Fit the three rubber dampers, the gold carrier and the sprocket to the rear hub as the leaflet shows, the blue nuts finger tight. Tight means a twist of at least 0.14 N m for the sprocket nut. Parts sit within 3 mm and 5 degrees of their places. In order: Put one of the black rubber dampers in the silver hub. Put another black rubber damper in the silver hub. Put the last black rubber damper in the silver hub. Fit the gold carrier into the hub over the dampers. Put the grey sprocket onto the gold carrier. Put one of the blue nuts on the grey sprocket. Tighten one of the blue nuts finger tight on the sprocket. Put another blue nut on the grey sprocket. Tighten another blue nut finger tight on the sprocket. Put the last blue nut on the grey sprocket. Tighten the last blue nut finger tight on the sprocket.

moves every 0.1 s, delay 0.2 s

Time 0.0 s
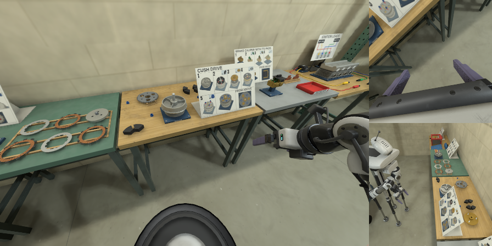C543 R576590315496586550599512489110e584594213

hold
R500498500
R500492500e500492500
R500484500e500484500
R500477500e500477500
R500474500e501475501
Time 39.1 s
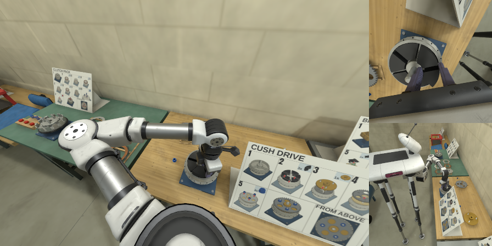C543 R523626310500600501520501402040e433567303

R500504500
R500504500
R500503500
hold
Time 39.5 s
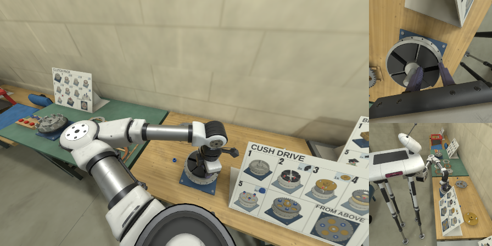C543 R523628310500600501520501402040e433568303

hold
R500500500500500500510
R500500500500500500504
R500498500
R500486500
R499472502
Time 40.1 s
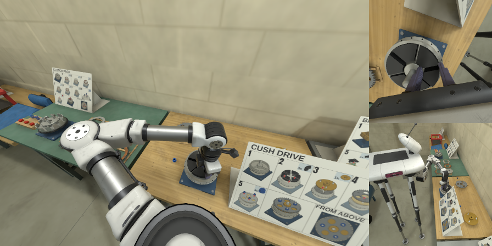C543 R523629310500600501520501402040e433569304

R500462502
R501460502
R507468513500500499500
R515479526502500498500
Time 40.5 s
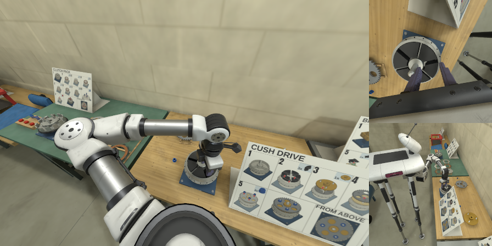C543 R523619310500600501520501402044e433564302

R525486541507500495500
R533490552513500492503
R534492552520500490500
R534494547526499488506e509505510
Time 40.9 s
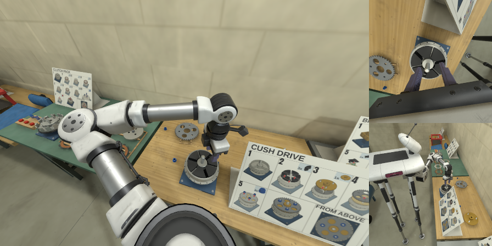C543 R529608321504600506520505402044e437559306

R539494546528499487500
R545494546527500487504
R552495543520501489500
R557497536511501490504
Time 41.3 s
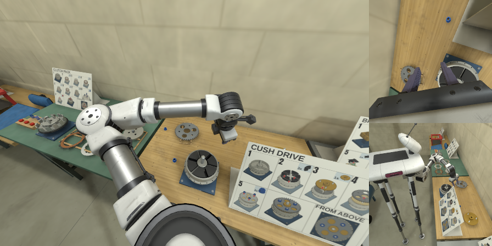C543 R545605342519590538524534409050e444561312

R561499528504502492500
R564500519501503493504
R567502509497503493500
R568503500494503494500
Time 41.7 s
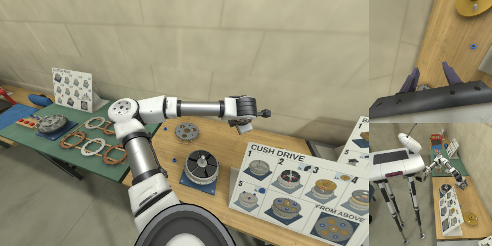C543 R568604358532578554528546416058e459563324

R567505490487503498500
R565506481481504501500
R563507474478505503500
R560507470478504503500
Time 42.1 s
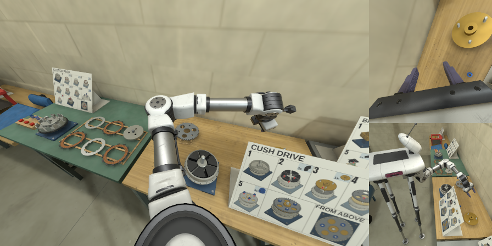C543 R597605359539581543527535410062e484566333

R556507468483503503500
R551507468489503502500
R539507474494502500500
R526507483
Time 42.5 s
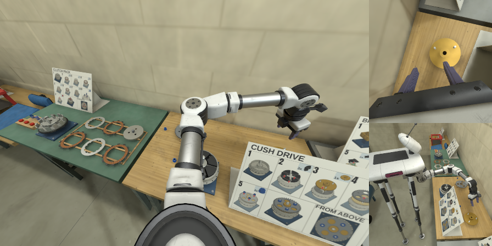C543 R623608347537592514521507402062e512569334

R512505492
R504501497
R500500500
hold
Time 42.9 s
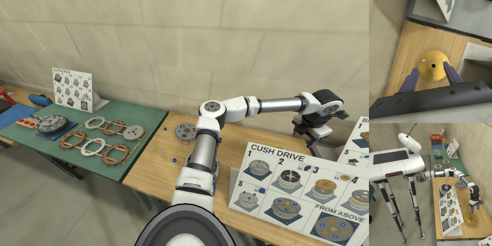C543 R636610339537593509519501402062e525570332

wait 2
R500500500
R502503497499501500500
R505509491499502500500e503497499
R508517486499504501500e505489497
